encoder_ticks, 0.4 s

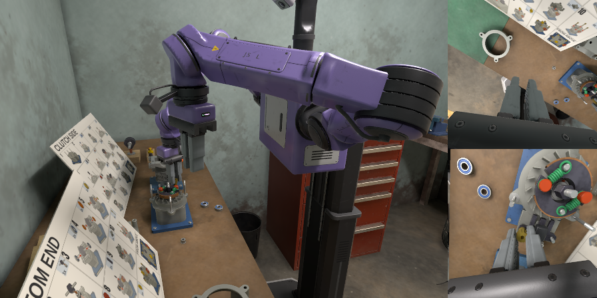R joints 137 -4 31 100 -13 -50 117, 467 -42 109, 0 0 -100, 85 53 0, 16. L joints 155 68 46 112 -21 -124 -71, 421 330 317, 0 0 -100, 48 -88 0, 13. Torso joints 784. Base. Camera 451 849 534, -16 -93 -34, -98 18 -1
3609,2006,2400,3189,1897,1475,3376,16,3812,2822,2575,3322,1807,642,1236,13,784,0,0,2048

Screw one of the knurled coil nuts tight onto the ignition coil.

3622,1985,2383,3189,1936,1487,3454,0,3812,2820,2575,3321,1808,642,1236,13,783,0,0,2048
